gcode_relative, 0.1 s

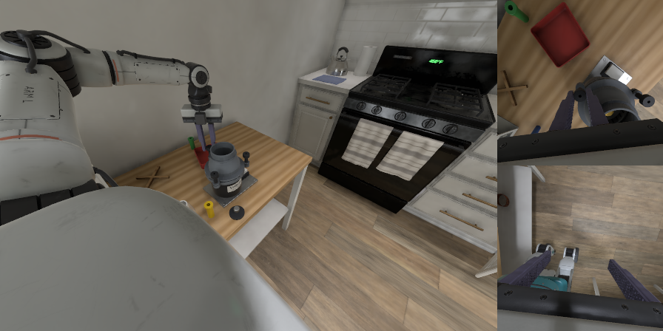R 312 -203 355, 0 0 -100, 0 -100 0, 128. L 401 551 178, 0 1 -100, 72 -70 -1, 27. Base. Head 45 42. Camera 129 59 564, 53 52 -67, 71 -71 0

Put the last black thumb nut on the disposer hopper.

T2 G91 G1 X0.0 Y0.0 Z-1.7 A0.0 B0.0 C0.0 S0.0
